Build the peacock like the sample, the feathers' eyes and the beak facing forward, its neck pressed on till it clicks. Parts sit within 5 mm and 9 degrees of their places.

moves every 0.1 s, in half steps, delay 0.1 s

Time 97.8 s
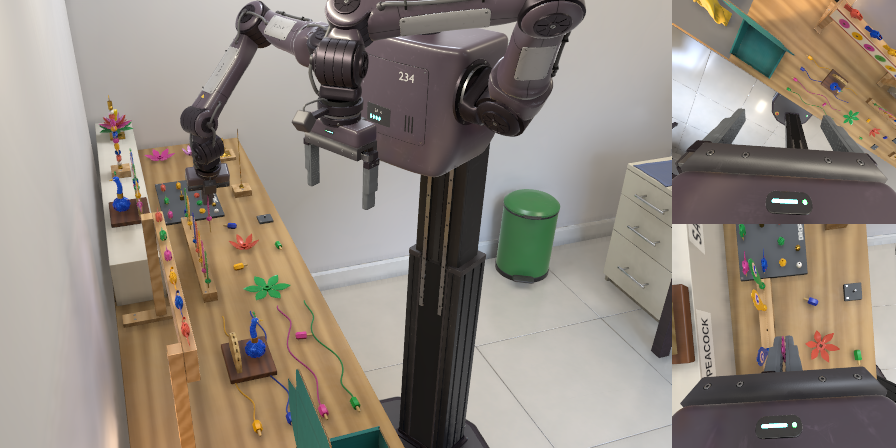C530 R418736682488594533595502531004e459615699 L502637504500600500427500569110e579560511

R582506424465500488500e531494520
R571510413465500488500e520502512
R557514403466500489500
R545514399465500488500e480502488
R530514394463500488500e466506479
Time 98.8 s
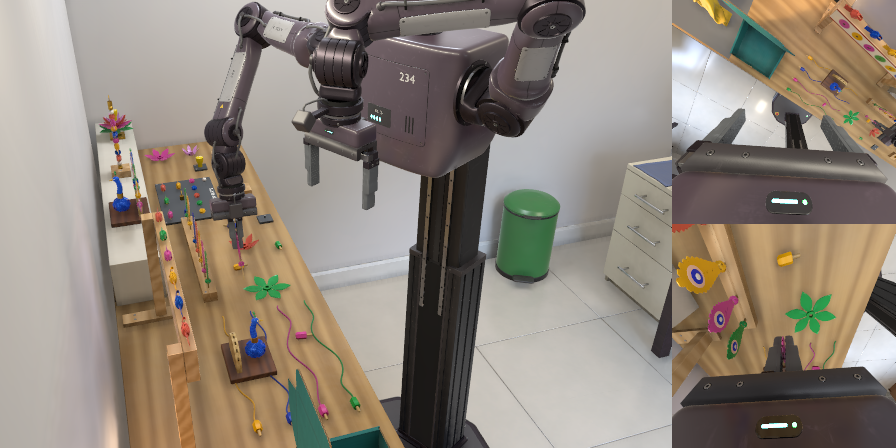C530 R438744628509595469595501530004e449620692 L502637504500600500427500569110e578561511

R480516396466500489500
R481518400469500492500
R486522407476500494500
R494522423486500497500
R504520438
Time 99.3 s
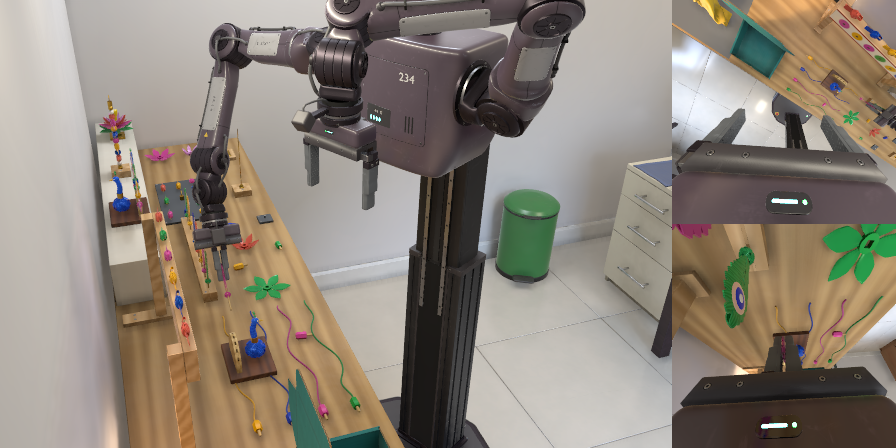C530 R433750601517582445595500530004e437629675 L502637504500600500427500569110e579561511

R510514458
R509508473500502500500
R506506487
R505502496500500500500
hold
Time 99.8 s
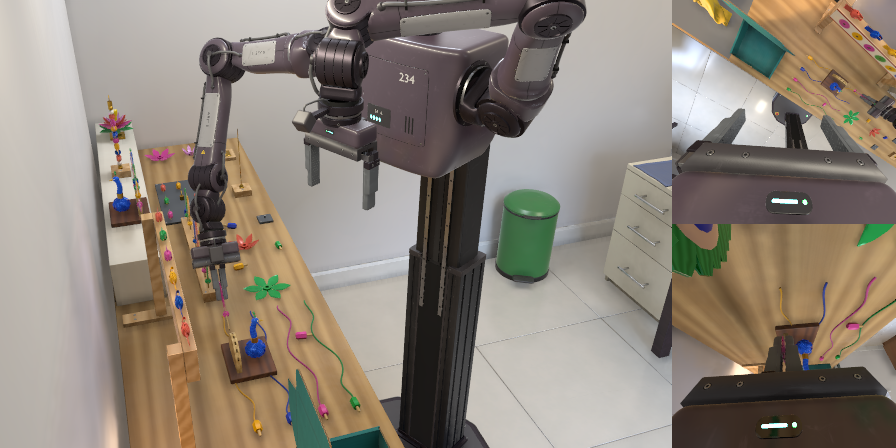C530 R434754592517581444596500529004e435632670 L502637504500600500427500569110e579561511

hold
hold
hold
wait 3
R506502498
R506504493
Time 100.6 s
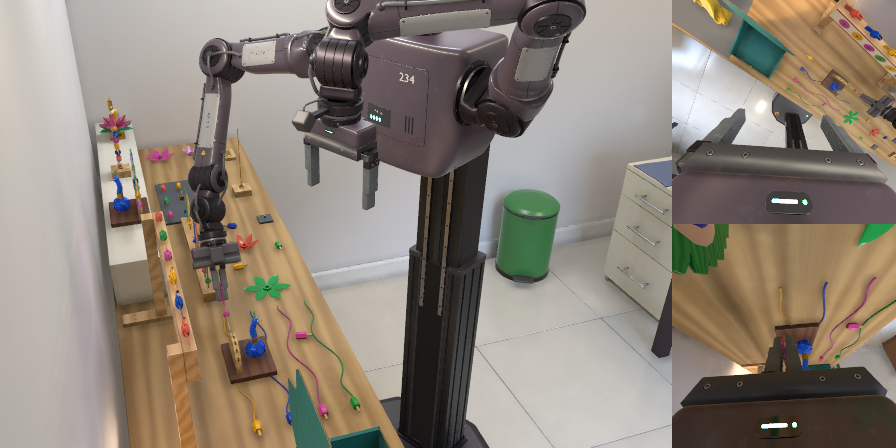C530 R435754592518581444595500530004e435632670 L502637504500600500427500569110e579561511

R505502492
R503500492
R505502492
R505502492
R505502492
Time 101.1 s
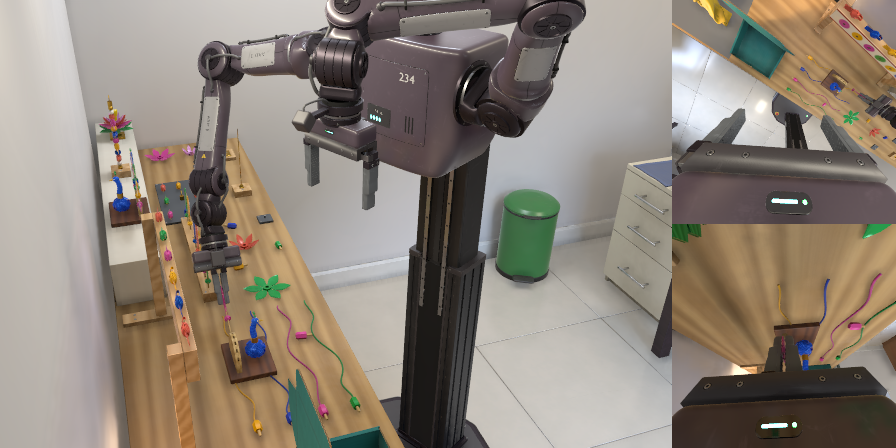C530 R435755590518581444595500530004e434634668 L502637504500600500427500569110e579561511

R505502492
R505502492
R505502492
R505502492
R505502492
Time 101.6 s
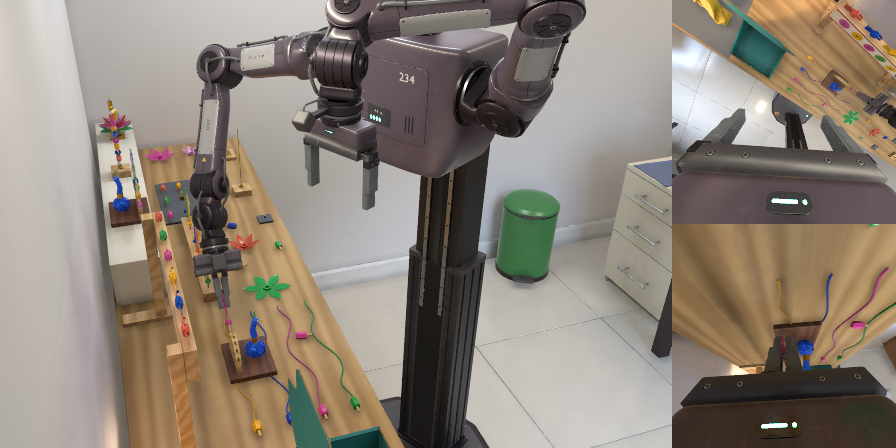C530 R436756587517581444595500530004e433635666 L502637504500600500427500569110e579561511

R505502492
R505504492
R505504492
R505502492
R505502492
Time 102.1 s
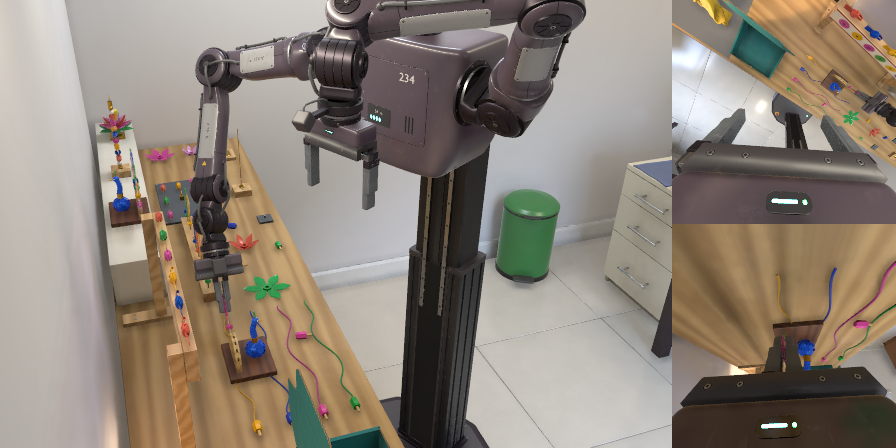C530 R437757585517581444595500530004e433636664 L502637504500600500427500569110e579561511

hold
hold
R502498499
hold
hold
hold
R503498501500500500522
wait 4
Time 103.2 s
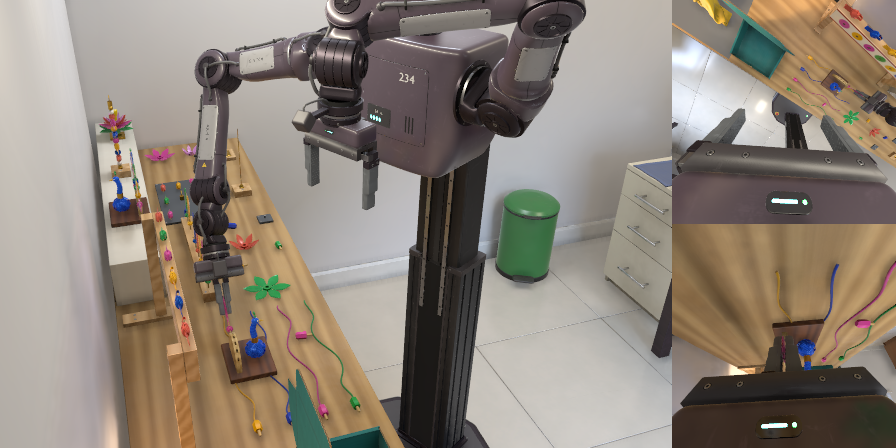C530 R437758584518581444595500530015e433637663 L502637504500600500427500569110e579561511

hold
R503496501
R500488506
R498474516
R494454530
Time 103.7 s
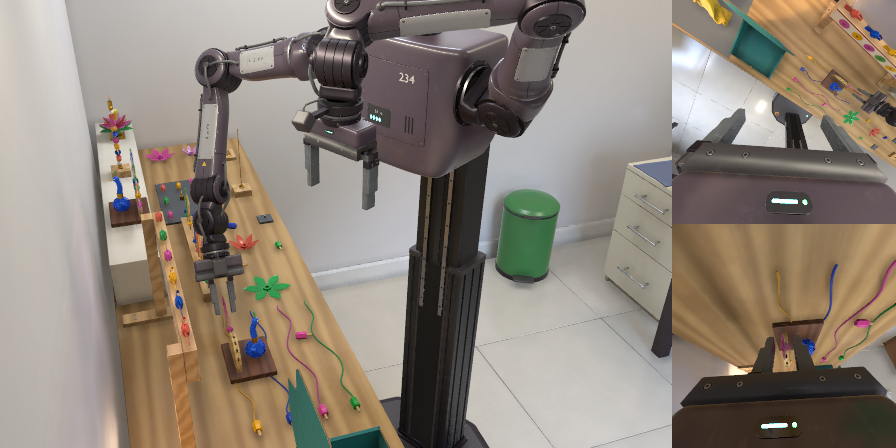C530 R436756585517581444595500530026e433635666 L502637504500600500427500569110e579561511

R489438545
R484430560505500502500
R480430570510500505500
R474440583520500507500
R470454595531498509500
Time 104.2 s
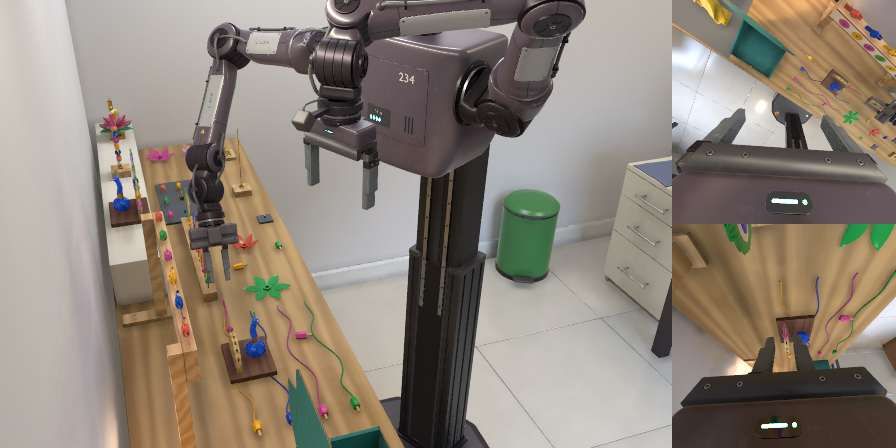C530 R431739601515585449596501529026e443622685 L502637504500600500427500569110e579561511

R468468600537498512500
R465476603537500512500
R464484606537500512500
R462488609538500511500
R463492611539500513500
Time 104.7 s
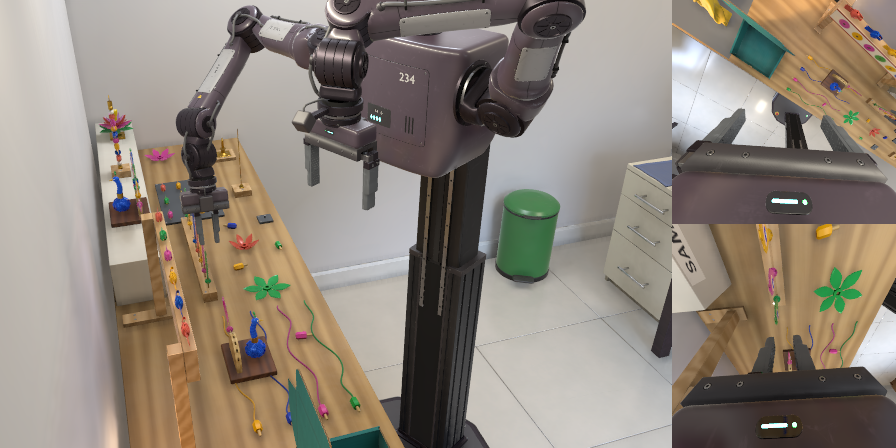C530 R421732632504598483595501530026e451618693 L502637504500600500427500569110e578561511

R461494611537500514500
R460496609537500514500e503504503 Le496498500
R462498609538500511500
R460500607537500512500
R462502609537500514500
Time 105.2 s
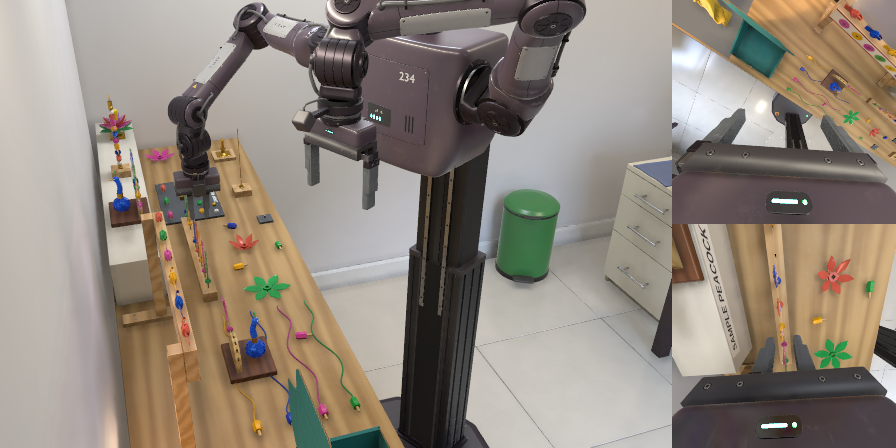C530 R409731662493598517595501531026e453617695 L502637504500600500427500569110e578560511

R462504609539500513500
R464508608537500512500
R466520601530500510500
R467532594523500509500
R475542574513500506500
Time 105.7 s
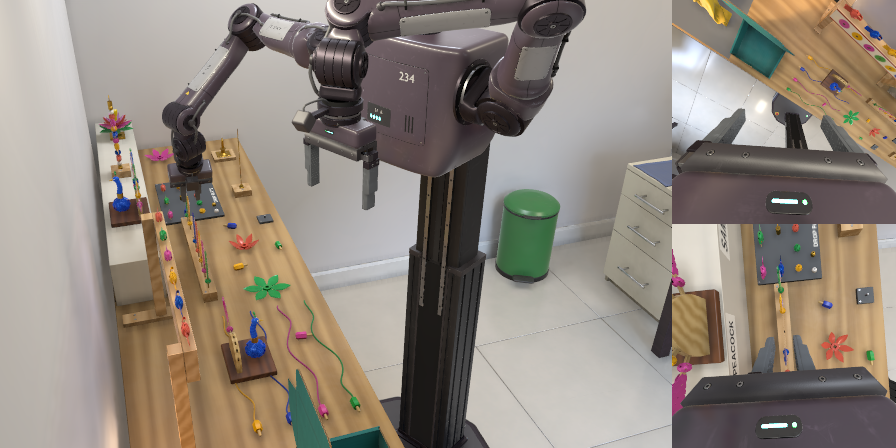C530 R400735688485589544595501531026e448619691 L502637504500600500427500569110e579560511

R485550551
R489554534
R491550527
R495536519
R499522513
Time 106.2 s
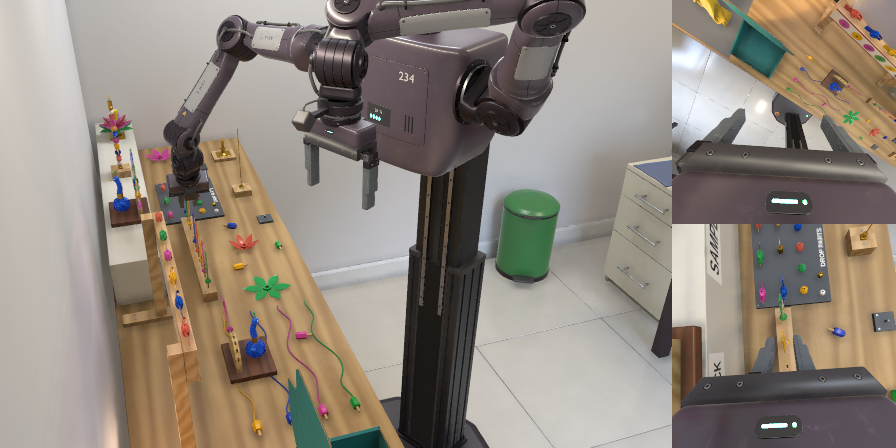C530 R395749700484587547595501531026e442624684 L502637504500600500427500569110e579560511

hold
R504500500
hold
hold
hold
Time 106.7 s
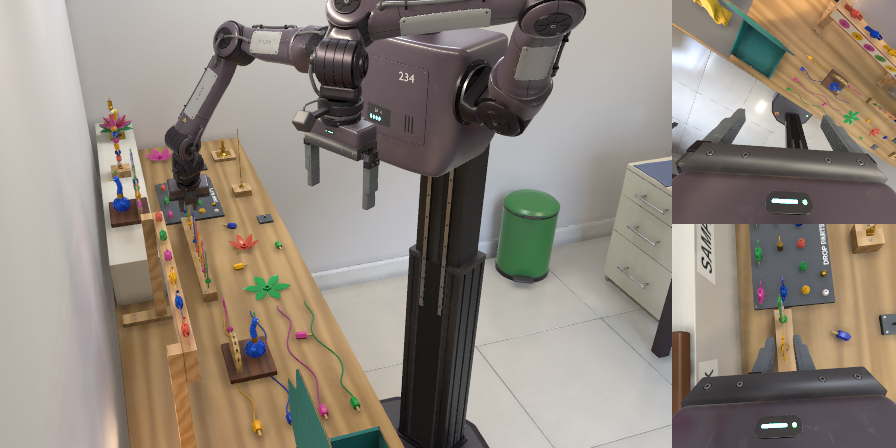C530 R395751701483587547595502531026e442625683 L502637504500600500427500569110e579560511

hold
hold
hold
hold
R504498499500500500474
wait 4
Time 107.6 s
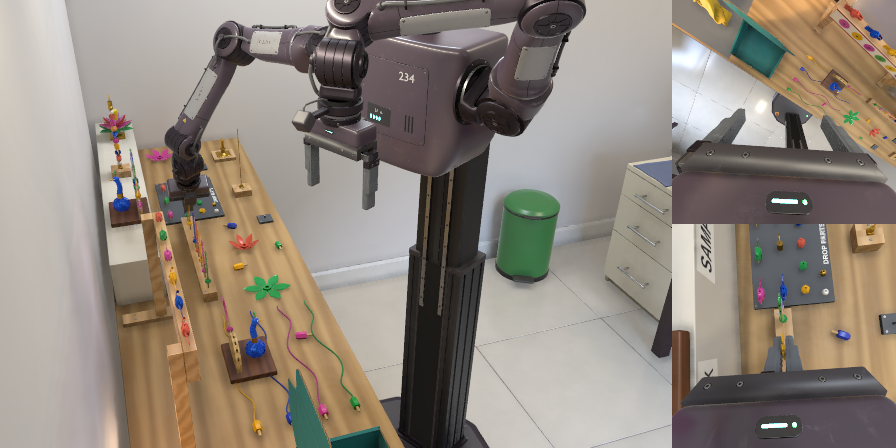C530 R395751701483587547595501531004e442625683 L502637504500600500427500569110e579560511

hold
R503490501
R503480501
R503470501
R503462501
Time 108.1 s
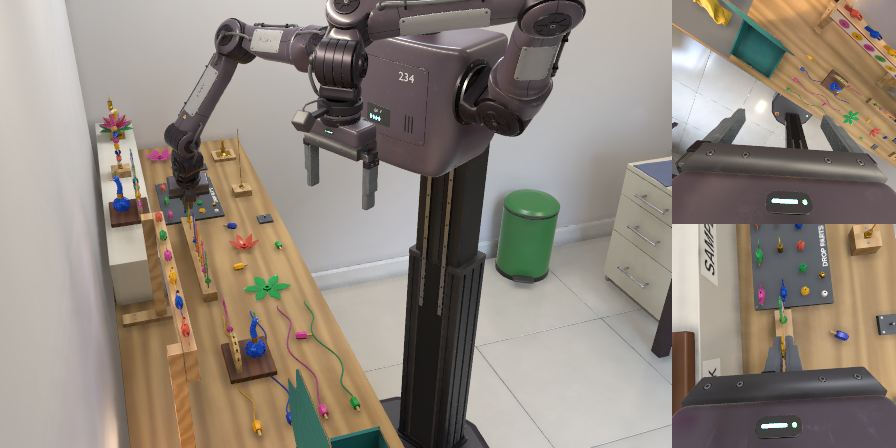C530 R395748701483587547595501531004e443623685 L502637504500600500427500569110e579560511

R512458493
R528462479498500501500
R549468460490500497500e534482532 Le494500500
R565472441480500493500e543482539
R572476425473500491500e542484537
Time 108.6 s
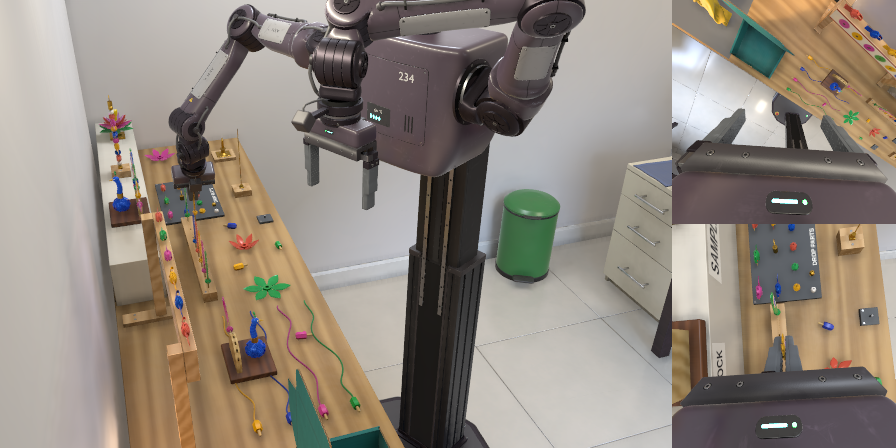C530 R406738690486592538595502531004e453617695 L502637504500600500427500569110e579560511

R571480417468500489500e540488532
R566482408465500488500
R560484404465500488500
R556484401467500487500
R551484399468502489500
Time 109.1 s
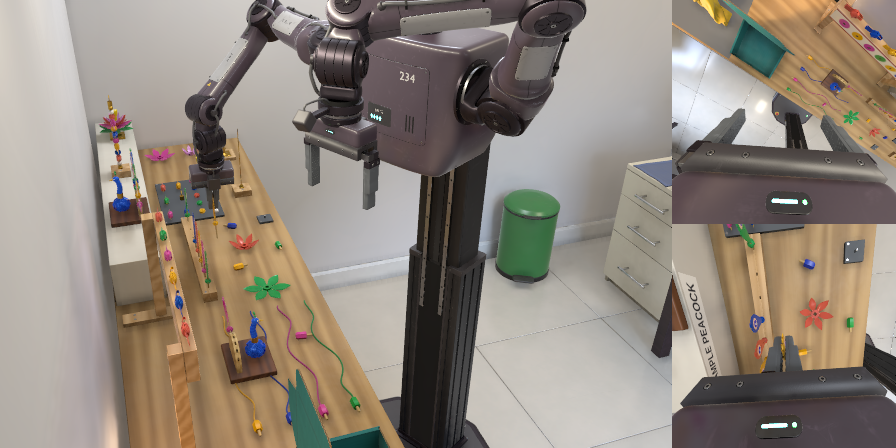C530 R421733667496599510595501531004e462614701 L502637504500600500427500569110e578560511

R548484396466502489500e508506505
R543486394466500489500e503512503
R538486393468500489500e492512497
R532486394470500490500e480512488
R526490396480500493500
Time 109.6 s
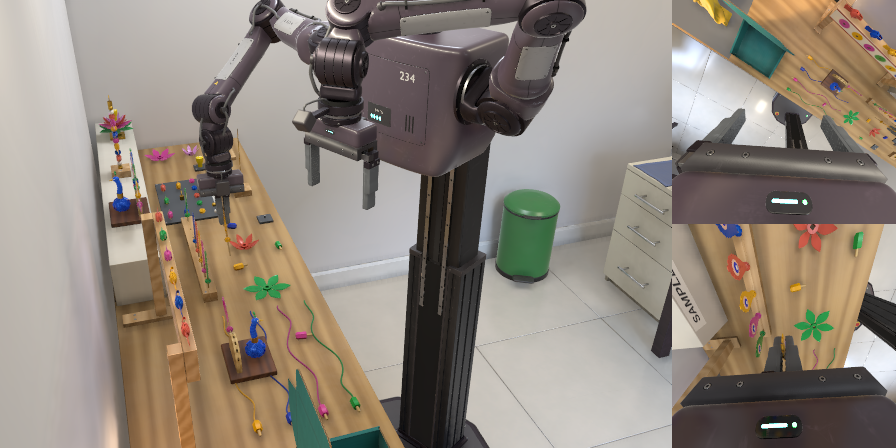C530 R432730638506598481596500530004e461616701 L502637504500600500427500569110e578560511

R520492396490500497500
R514496396
R511500395
R507506396
R504512398
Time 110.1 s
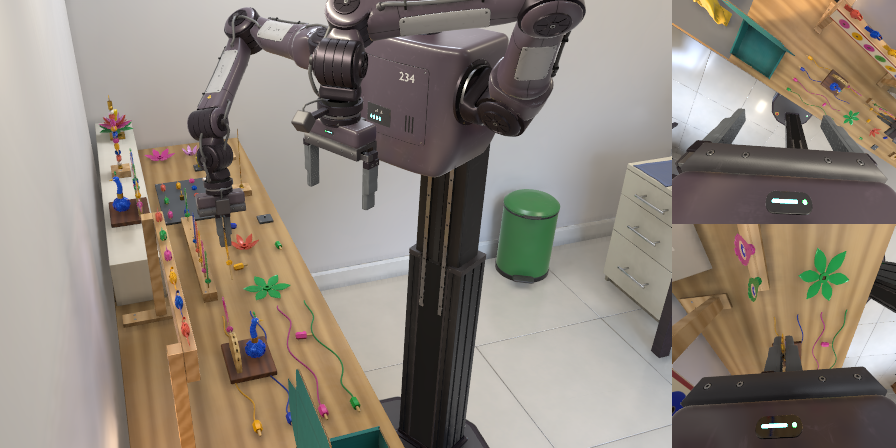C530 R435730609507597477596500530004e444621686 L502637504500600500427500569110e578560511

R504520404
R505530412
R507534429e458516418
R510534447
R510526464
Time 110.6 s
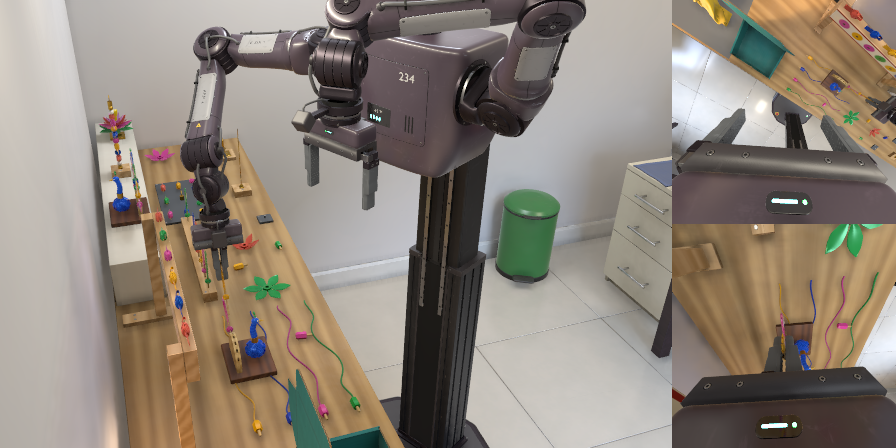C530 R436739586507597477596500530004e431626664 L502637504500600500427500569110e579560511

R510518481
R505510492
R503504497
hold
hold
